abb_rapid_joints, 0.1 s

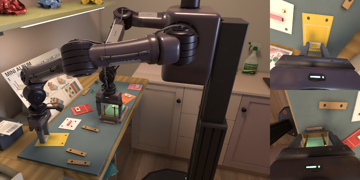R joints 94 -5 -116 93 -64 3 -81, 369 79 52, 0 0 -100, 100 -2 0, 95. L joints 87 30 -117 58 -64 12 136, 595 277 26, 0 0 -100, -25 97 0, 39. Torso joints 790. Base. Camera 68 868 615, 20 -87 -46, -97 -23 2
T_ROB_R: MoveAbsJ [94.1,-5.1,-115.8,92.5,-63.6,2.7,-81.2], vmax, fine, tool0;
T_ROB_R: g_MoveTo 95.2;
T_ROB_L: MoveAbsJ [87.1,29.8,-116.7,57.9,-64.2,12.4,136.1], vmax, fine, tool0;
T_ROB_L: g_MoveTo 38.7;
Set_torso [789.6];
Set_base [0.0,0.0,0.0];

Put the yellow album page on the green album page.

T_ROB_R: MoveAbsJ [95.8,-4.5,-114.2,93.9,-65.0,3.9,-80.5], vmax, fine, tool0;
T_ROB_L: g_MoveTo 27.6;
Set_base [0.0,0.1,0.0];
